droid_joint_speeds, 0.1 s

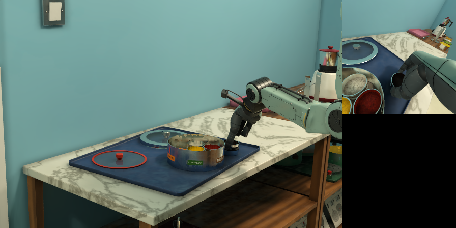R joints 13 -6 104 -15 -59 55, 558 -130 49, 29 18 -94, 53 -85 0, 31, tips 20 21 148, 20 90 150, 8 52 85, -14 49 75. Torso joints 762. Base. Camera -486 1218 566, 68 -69 -24, -71 -71 3

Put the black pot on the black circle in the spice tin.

[0.00, 0.00, 0.20, 0.03, -0.20, -0.06, 0.86, 0.000, 0.000, 0.000, 0.000, 0.000, 0.000, 0.000, 0.000, 0.000, 0.000, 0.000, -0.016, 0.000, 0.000, 0.000, 0.00]
